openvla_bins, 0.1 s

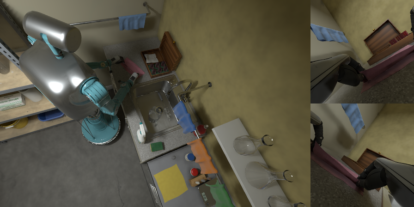R -183 -270 1474, 14 -25 96, 59 -75 -28, 0, tips 16 43 125, 22 50 126, 5 46 125. L -323 -410 1511, 45 2 89, -59 75 29, 0, tips 14 -56 118, 23 -53 125, 4 -54 125. Base. Camera 1278, 15 -39 -91

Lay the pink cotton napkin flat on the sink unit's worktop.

129 127 127 128 128 128 0 126 114 134 130 142 134 128 137 130 129 127 128 128 128 128 0 126 139 133 129 119 131 128 122 130 128 128 128
